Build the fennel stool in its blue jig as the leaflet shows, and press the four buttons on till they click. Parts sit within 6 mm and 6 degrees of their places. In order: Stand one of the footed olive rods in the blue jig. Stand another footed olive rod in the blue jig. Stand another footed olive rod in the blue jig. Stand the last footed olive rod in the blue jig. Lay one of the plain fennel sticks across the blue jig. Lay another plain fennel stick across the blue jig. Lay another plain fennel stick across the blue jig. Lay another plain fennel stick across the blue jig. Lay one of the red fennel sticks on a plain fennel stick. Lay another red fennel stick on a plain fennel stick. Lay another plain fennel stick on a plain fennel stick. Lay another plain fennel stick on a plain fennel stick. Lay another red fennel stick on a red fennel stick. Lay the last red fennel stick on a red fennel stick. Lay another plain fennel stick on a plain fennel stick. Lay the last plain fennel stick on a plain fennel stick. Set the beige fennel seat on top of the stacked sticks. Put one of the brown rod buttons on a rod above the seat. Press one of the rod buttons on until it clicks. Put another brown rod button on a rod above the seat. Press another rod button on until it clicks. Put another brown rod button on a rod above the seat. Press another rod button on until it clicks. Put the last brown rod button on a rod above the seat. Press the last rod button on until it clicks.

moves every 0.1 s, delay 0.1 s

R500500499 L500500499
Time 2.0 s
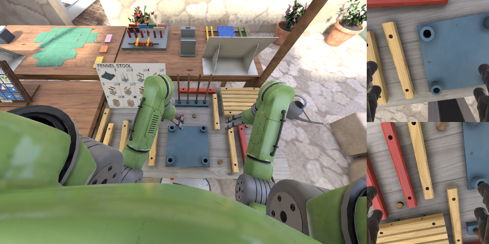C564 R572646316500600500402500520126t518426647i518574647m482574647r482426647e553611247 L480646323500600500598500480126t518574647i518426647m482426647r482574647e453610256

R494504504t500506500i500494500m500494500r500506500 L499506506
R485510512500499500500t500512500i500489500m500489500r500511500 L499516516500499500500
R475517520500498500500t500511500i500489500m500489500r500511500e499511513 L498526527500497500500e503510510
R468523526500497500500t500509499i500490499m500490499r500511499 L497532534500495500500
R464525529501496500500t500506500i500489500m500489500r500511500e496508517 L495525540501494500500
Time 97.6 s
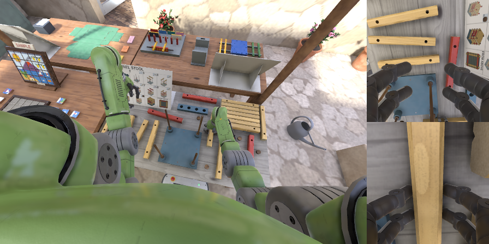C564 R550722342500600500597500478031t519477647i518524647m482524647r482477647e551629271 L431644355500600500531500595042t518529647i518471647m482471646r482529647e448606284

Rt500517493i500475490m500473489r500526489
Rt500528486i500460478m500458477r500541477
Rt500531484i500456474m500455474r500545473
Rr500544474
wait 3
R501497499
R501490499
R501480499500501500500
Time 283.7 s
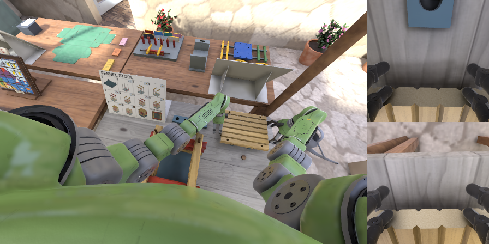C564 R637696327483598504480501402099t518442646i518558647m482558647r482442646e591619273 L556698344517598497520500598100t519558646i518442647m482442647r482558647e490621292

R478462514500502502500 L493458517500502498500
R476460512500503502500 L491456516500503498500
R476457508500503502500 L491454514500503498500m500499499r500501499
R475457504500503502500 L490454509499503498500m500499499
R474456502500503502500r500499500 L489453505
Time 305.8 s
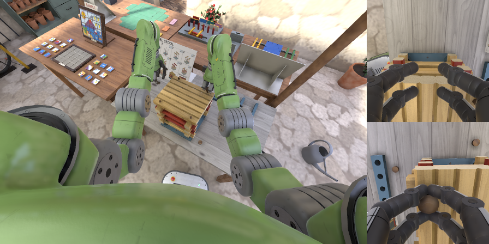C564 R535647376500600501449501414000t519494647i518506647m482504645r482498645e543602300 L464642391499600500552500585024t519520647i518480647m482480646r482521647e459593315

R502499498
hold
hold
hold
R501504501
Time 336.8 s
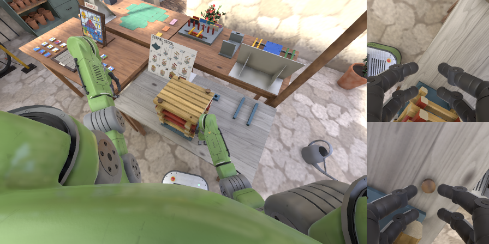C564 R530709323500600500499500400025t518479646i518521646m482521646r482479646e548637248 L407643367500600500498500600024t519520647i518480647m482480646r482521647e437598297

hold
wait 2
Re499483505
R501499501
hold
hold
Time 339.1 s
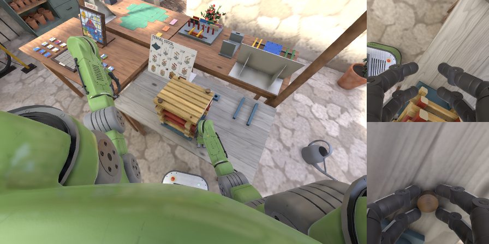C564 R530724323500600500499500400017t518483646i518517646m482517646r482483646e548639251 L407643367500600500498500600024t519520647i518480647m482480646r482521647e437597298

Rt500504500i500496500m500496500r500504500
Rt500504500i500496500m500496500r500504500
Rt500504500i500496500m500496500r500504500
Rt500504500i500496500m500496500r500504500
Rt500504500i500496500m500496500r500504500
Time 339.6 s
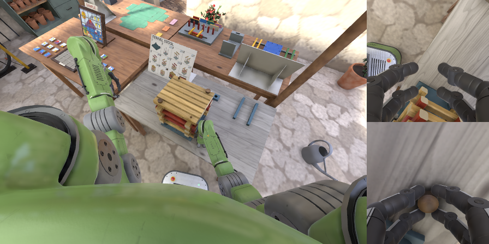C564 R530724323500600500499500400007t518489646i518512646m482512646r482488646e548639251 L407643367500600500498500600024t519520647i518480647m482480646r482521647e437597298

Rt500504500i500496500m500496500r500505500
Rt500499500i500495500m500501500r500499500
Ri500495500
Rt500501500i500499500m500499500r500502500
Rt500506498i500495497m500493497r500508497
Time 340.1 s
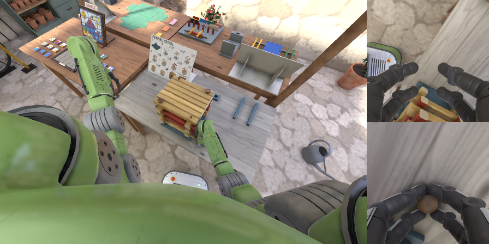C564 R530724323500600500499500400001t518490647i518507647m482511647r482490647e548639251 L407643367500600500498500600024t519520647i518480647m482480646r482521647e437597298

Rt500508497i500493496m500490496r500511496
hold
hold
hold
hold
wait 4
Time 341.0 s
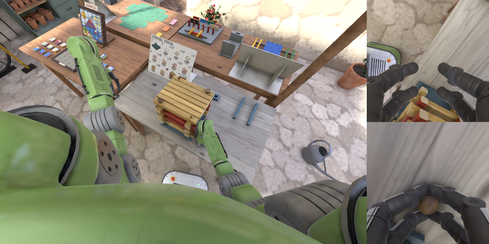C564 R530724323499600500499500400000t519494646i518507646m482507645r482494646e548639251 L407643367500600500498500600024t519520647i518480647m482480646r482521647e437597298

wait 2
R501498499
R501493499
R501486499
R501476498
R502468496
R503457492
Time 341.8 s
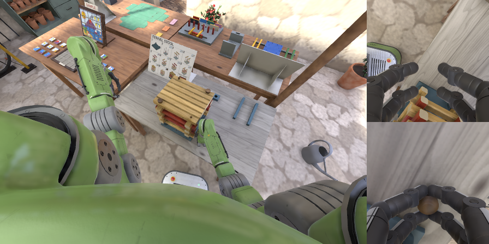C564 R530719322499600500499500400000t519494646i518507646m482507645r482494646e548639249 L407643367500600500498500600024t519520647i518480647m482480646r482521647e437597297

R506450486
R509448478
R511451472
R513454467
R513456466
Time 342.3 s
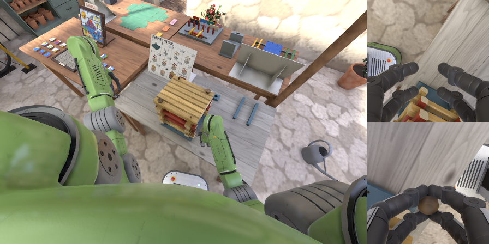C564 R533694314499600501499501400000t519494646i518507646m482507645r482494646e551635238 L407643367500600500498500600024t519520647i518480647m482480646r482521647e437597298

R507453471
R499450480
R489450494
R480452508
R473455520
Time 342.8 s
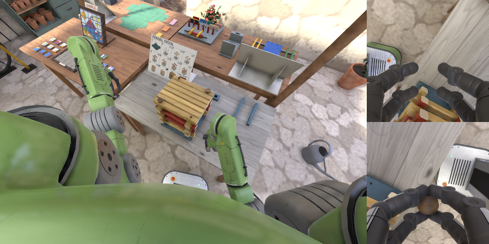C564 R535671303499600501499501400000t519494646i518507646m482507645r482494646e553627230 L407643367500600500498500600024t519520647i518480647m482480646r482521647e437597298

R470459527499501500500
R470464532
R471469536
R473477542
R476486544
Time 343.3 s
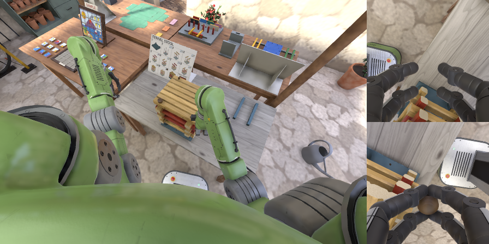C564 R519649318500600500498500400000t519494646i518507646m482507645r482494646e546614250 L407643367500600500498500600024t519520647i518480647m482480646r482521647e437598298

R482496537
R488502527
R494503513
R499501503
hold
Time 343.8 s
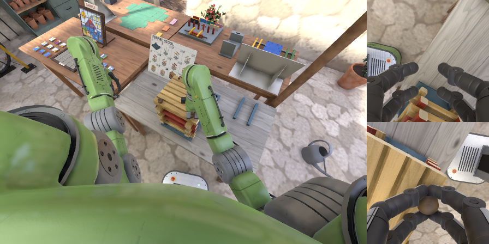C564 R511646334500600499498499400000t519494646i518507646m482507645r482494646e539610267 L407643367500600500498500600024t519520647i518480647m482480646r482521647e437597297

hold
hold
hold
R501501500
hold
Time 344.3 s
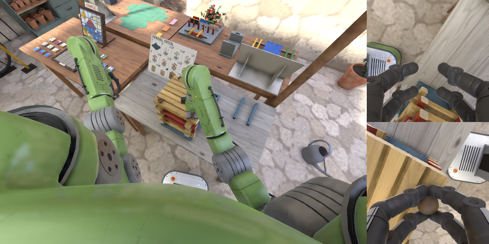C564 R510646335499600500498500400000t519494646i518507646m482507645r482494646e538611268 L407643367500600500498500600024t519520647i518480647m482480646r482521647e437597298

hold
hold
R501504498
R500508499
R500508499500499499500
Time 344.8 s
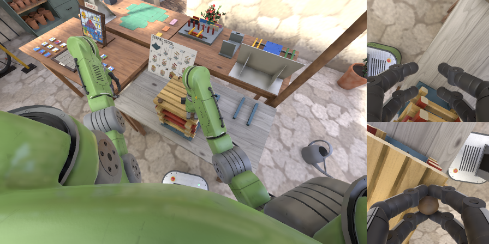C564 R511647335499600500498500400000t519494646i518507646m482507645r482494646e539612267 L407643367500600500498500600024t519520647i518480647m482480646r482521647e437597297

R500506499e500501500
R501505499e501500499
R501504498e501500499
R501503498e501500499
R501502499e501498499 Le500501501
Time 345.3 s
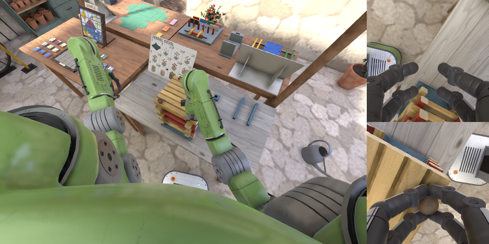C564 R510652335500600500499500400000t519494646i518507646m482507645r482494646e539613267 L407644367500600500498500600024t519520647i518480647m482480646r482521647e437598297

R501501499
hold
hold
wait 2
R501498498
hold
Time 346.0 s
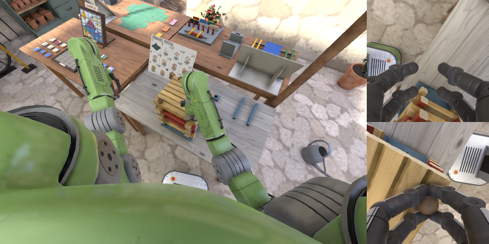C564 R510653335500600500499500400000t519494646i518507646m482507645r482494646e539613267 L407644367500600500498500600024t519520647i518480647m482480646r482521647e437598297

R501499498
hold
hold
Rm500494498
Rt500500499i500499499m500498499r500501499
Rt500492500i500507500m500507500r500492500
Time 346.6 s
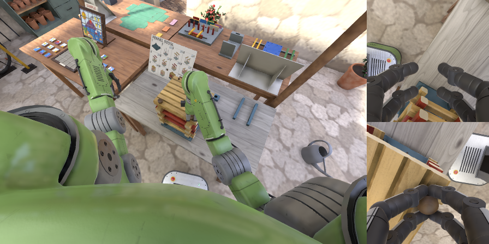C564 R510653335500600500499500400000t519494646i518507646m482507645r482494646e539613266 L407644367500600500498500600024t519520647i518480647m482480646r482521647e437598297

Rt500486501i500513501m500513501r500486501
Rt500487501i500514501m500514501r500486501
Ri500509501m500509501r500491501
Rt500498500r500497500
Ri500501500m500501500
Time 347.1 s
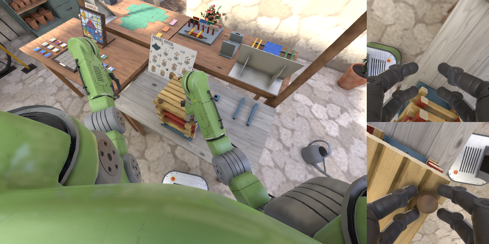C564 R510653335500600500499500400025t519479646i518521647m482521646r482480646e539613266 L407644367500600500498500600024t519520647i518480647m482480646r482521647e437598297

R501498499
R502489499
R504480501
R510483508
R514492514
R511500511
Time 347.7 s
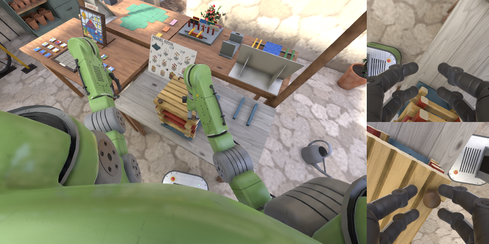C564 R513647337500600500499500400025t519479646i518521647m482521646r482480646e539609268 L407644367500600500498500600024t519520647i518480647m482480646r482521647e437598298

R505505504
R501507499
R501506498
R501508498m500500501
R501511498m500501502
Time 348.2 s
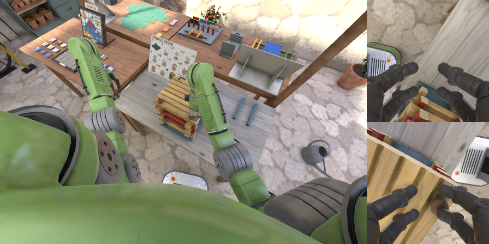C564 R515649340500600500499500400025t519479646i518521647m482519645r482480646e539610270 L407644367500600500498500600024t519520647i518480647m482480646r482521647e437599298

R501511499m500503503
hold
Rm500506505
R502508499m500507505
R502503499m500508506
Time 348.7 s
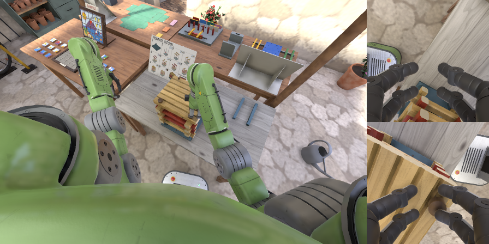C564 R514649340499600500499500400025t519479646i518521647m482517644r482480646e539611272 L407644367500600500498500600024t519520647i518480647m482480646r482521647e437599299

R501498498m500509506
R498495495m500509505
R495495490m500507503
R492496486
R489497484501500500500m500499499
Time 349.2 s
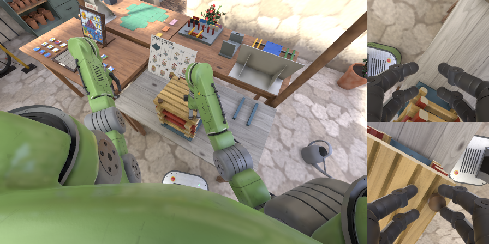C564 R513647337500600500499500400025t519479646i518521647m482525650r482480646e539609269 L407644367500600500498500600024t519520647i518480647m482480646r482521647e437598297

R493498489m500496497
Rm500495497
hold
R501500500
hold
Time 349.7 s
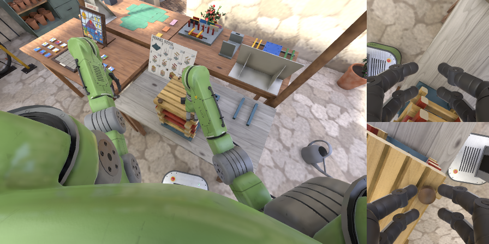C564 R510647335500600500499500400025t519479646i518521647m482521647r482480646e539609267 L407644367500600500498500600024t519520647i518480647m482480646r482521647e437598298

hold
R500507498t500505500i500495500m500495500r500504500
R500513498
R500513498t500505500i500495500m500495500r500504500
R501509499t500505500i500495500m500495500r500504500
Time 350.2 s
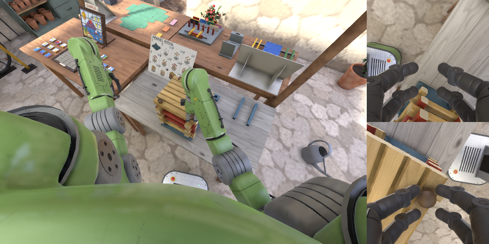C564 R510650334500600500499500400017t519484646i518517647m482517647r482483646e539611267 L407644367500600500498500600024t519520647i518480647m482480646r482521647e437598298

Rt500505500i500495500m500495500r500504500
Rt500505500i500495500m500495500r500504500
Rt500505500i500495500m500495500r500505500
Rt500505500i500495500m500495500r500505500
Rt500505500i500495500m500495500r500505500
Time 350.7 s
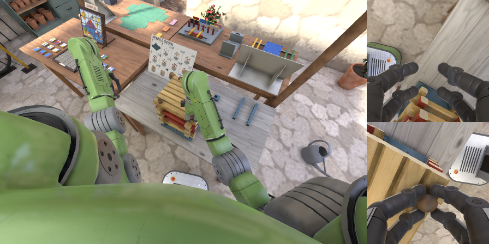C564 R510652334500600500499500400004t519490647i518511647m482511647r482488646e539613266 L407644367500600500498500600024t519520647i518480647m482480646r482521647e437598297

Rt500505500i500495500m500494500r500505500
Ri500495500r500506500
Rt499504498i500495498m500495498r500505498
Rt499507497i500490496m500490496r500509496
hold
Rt499508497i500489495m500489495r500511496
R501497499r500510496
R501496499t499507497i500490496m500491496r500509496
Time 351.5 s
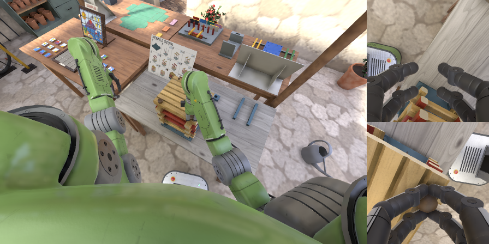C564 R510652334500600500499500400000t519495647i518507647m482506647r482492647e539613266 L407644367500600500498500600024t519520647i518480647m482480646r482521647e437598297

Rt499506498i500492497m500492497r500507497
R500496498t499506497i500491496m500492496r500508496
Ri500491496r500507497
Rt499505497i500492496m500492496
Rt499506497i500490496m500491496r500509496
hold
Rt499502498i500496497m500497497r500504497
Rt499492499i500506499m500507499r500494499
Rt499486499i500513499m500514499r500488499
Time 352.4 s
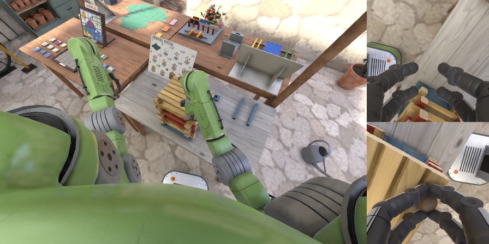C564 R510652334500600500499500400000t519494647i518507647m482506647r482492647e539613266 L407644367500600500498500600024t519520647i518480647m482480646r482521647e437598297

Rt499486500i500514500m500514500r500488500
hold
Rt500498500i500504500m500504500
Rm500501500r500499500
hold
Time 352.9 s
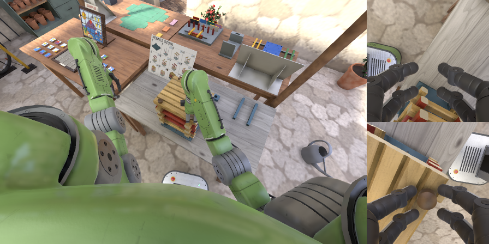C564 R510651334500600500499500400026t518479647i518521647m482521646r482479647e539613266 L407644367500600500498500600024t519520647i518480647m482480646r482521647e437598298

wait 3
R501499499
R501495499
R501490499
R501486498
R501486498
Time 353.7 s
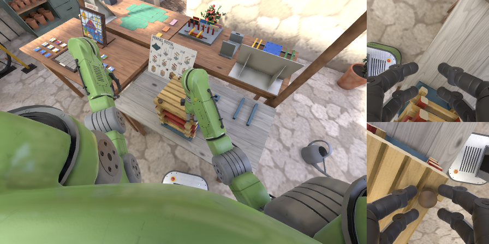C564 R510649334500600500499500400025t518479646i518521646m482521646r482479647e539611267 L407644367500600500498500600024t519520647i518480647m482480646r482521647e437598297

hold
R501497499
hold
hold
hold
B504500500
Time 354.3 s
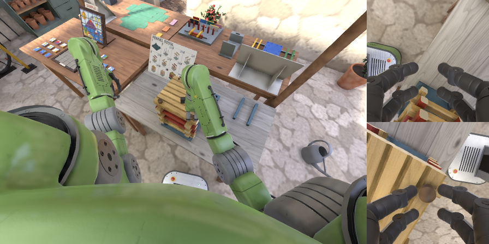C564 R510646334500600500499500400025t518479646i518521646m482521646r482479646e539609267 L407644367500600500498500600024t519520647i518480647m482480646r482521647e437598297

B511499500
B520498500
L502500502500500500500 B528497500
B535496500
L502501503 B542495500
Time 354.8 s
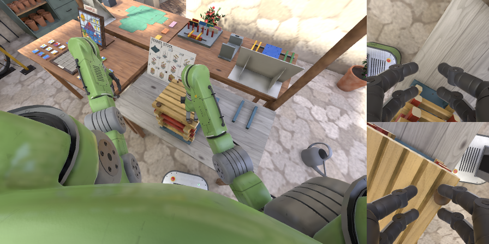C563 R511645335500600501499501400025t518479646i518521646m482521646r482479646e539609267 L408644368500600501498499600024t519520647i518480647m482480646r482521647e437599298

B547495500
B551495501
B554495501
B555495501
B556495500
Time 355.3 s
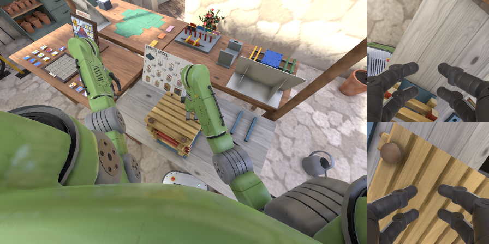C564 R510646335500600500499500400025t518479646i518521646m482521646r482479646e538609264 L407644367500600500498500600024t519520647i518480647m482480646r482521647e436599295

B555494500
B552494500
B549495500
B544496500
B538496500
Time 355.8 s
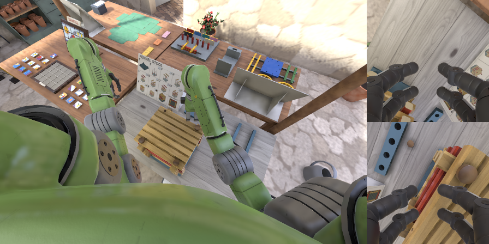C564 R510646334500600500499500400025t518479646i518521646m482521646r482479646e537609264 L407644366500600500498500600024t519520647i518480647m482480646r482521647e436598294

B531497501
B524498501
B515499500
B507499499
hold
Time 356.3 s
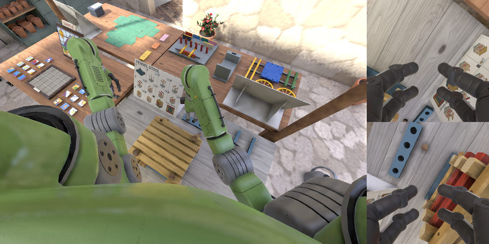C564 R510646333500600500499500400025t518479646i518521646m482521646r482479646e538609265 L407644366500600500498500600024t519520647i518480647m482480646r482521647e437598295

hold
hold
hold
hold
hold
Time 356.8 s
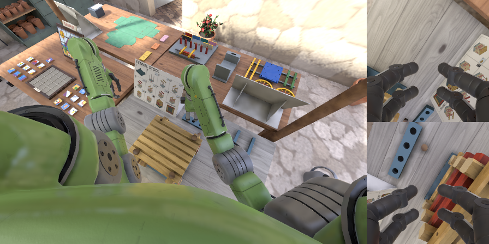C564 R510646335500600500499500400025t518479646i518521646m482521646r482479646e539609267 L407644367500600500498500600024t519520647i518480647m482480646r482521647e437599298

R501499499
hold
hold
hold
R501500499 L501500499
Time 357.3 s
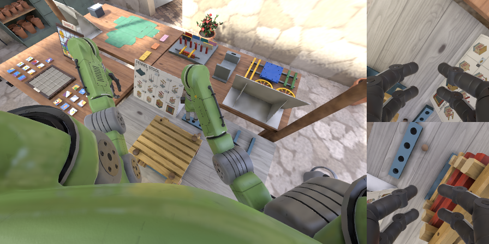C564 R510646334500600500499500400025t518479646i518521646m482521646r482479646e539609267 L407644367500600500498500600024t519520647i518480647m482480646r482521647e437599297

R501504500e500504501 L501503500e500504501
R501506500e500507501 L501506499e500506501
R501505499 L501504499e500506501
hold
hold
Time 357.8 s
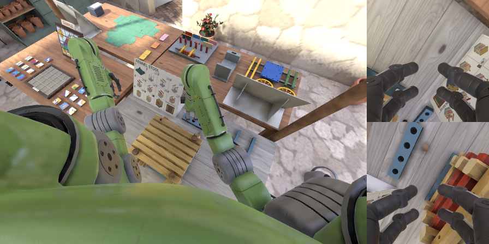C564 R510646334500600500499500400025t518479646i518521646m482521646r482479646e538609267 L407644367500600500498500600024t519520647i518480647m482480646r482521647e437598297

L501499498
hold
hold
R503508500500497500500
R505520501500493500500e503508498
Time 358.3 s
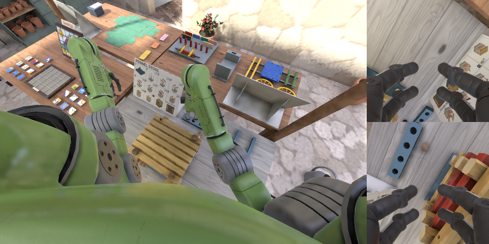C564 R510646335500600500499500400025t518479646i518521646m482521646r482479646e538609267 L407644367500600500498500600024t519520647i518480647m482480646r482521647e437599298

R509534502500487500500e505514496
R513543502500481500500 L501499498
R516548501500477501500
R518547501501475501500
R518546500501474500500
